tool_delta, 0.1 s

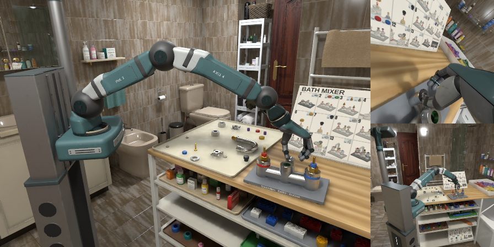R 366 390 783, 0 100 0, 98 0 -17, 29, tips 15 24 125, 24 68 125, 6 68 126. Base. Camera 1359, -1 31 95, 100 4 0

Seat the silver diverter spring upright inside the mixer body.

R500501500500500500496t501504500i499499500m500499499 B500500500
